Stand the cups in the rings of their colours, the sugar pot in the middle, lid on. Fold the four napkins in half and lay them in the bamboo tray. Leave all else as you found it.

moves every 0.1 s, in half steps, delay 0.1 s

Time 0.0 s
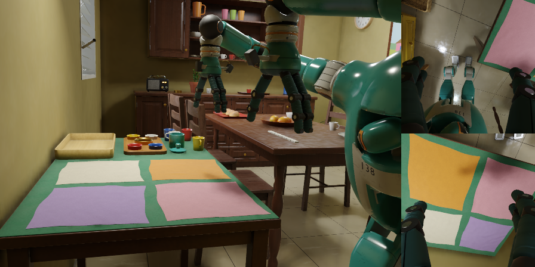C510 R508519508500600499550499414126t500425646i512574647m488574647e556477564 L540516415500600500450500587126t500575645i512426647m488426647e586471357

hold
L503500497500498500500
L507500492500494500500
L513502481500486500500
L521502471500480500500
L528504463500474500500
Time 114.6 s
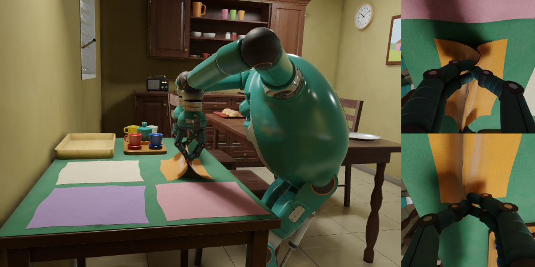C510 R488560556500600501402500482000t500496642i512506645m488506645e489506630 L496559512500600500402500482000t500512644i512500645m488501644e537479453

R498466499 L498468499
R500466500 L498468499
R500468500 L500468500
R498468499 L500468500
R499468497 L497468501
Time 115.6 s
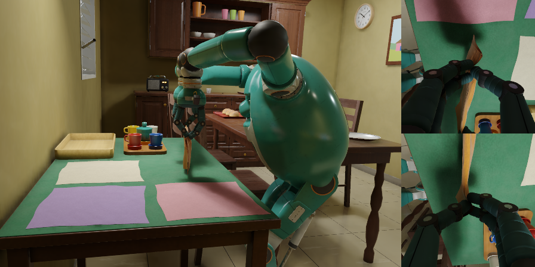C510 R488542556500600500402500482000t500496642i512506645m488506645e488496629 L495542512500600500402500482000t500512644i512500645m488501644e541475453

R500490500 L500490500
R500496500
hold
hold
hold
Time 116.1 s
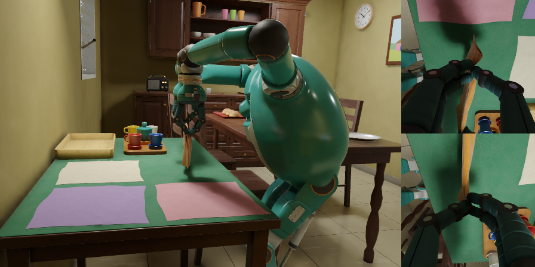C510 R488540556500600500402500482000t500496642i512506645m488506645e488494629 L495540512500600500402500482000t500512644i512500645m488501644e541475453

hold
hold
hold
hold
hold
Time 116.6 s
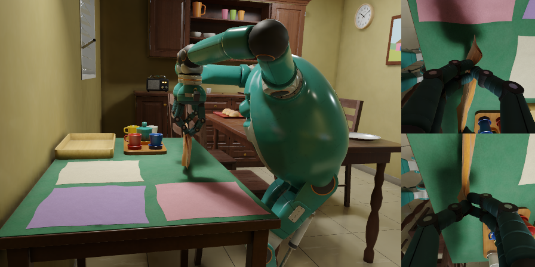C510 R488540556500600500402500482000t500496642i512506645m488506645e488494629 L495540512500600500402500482000t500512644i512500645m488501644e541475453

hold
B500500501
B500500510
B500500526
L500498500 B500500543
B500500551
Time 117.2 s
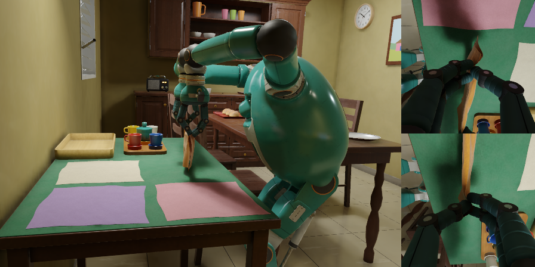C510 R489540551500600500403500477000t500496642i512506645m488506645e487494625 L499540507501600500403501477000t500512644i512500645m488501644e546475451

B500500548
B500500536
B501500517
B508498503
B521495498
